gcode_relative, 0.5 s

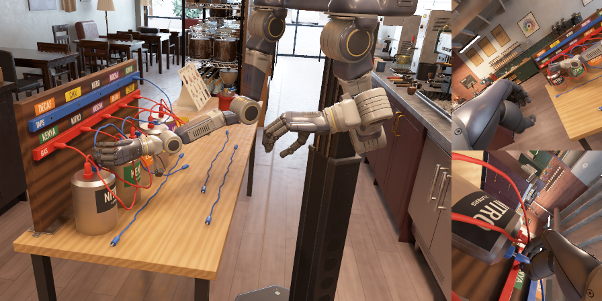R 670 -177 241, 85 -52 -8, 52 85 3, 11, tips 14 33 124, 21 59 126, 4 59 125, -13 54 122, -28 55 109. L 286 269 398, 37 -31 -88, -78 41 -47, 27, tips 15 -26 124, 21 -67 125, 4 -68 125, -13 -68 121, -27 -70 109. Base. Camera 743 1010 734, -37 -85 -37, -92 38 4

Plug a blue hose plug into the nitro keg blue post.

T1 G91 G1 X2.9 Y-0.1 Z2.2 A0.0 B0.0 C0.0 S0.3
T2 G91 G1 X0.0 Y0.0 Z0.0 A0.0 B0.0 C0.0 S26.8
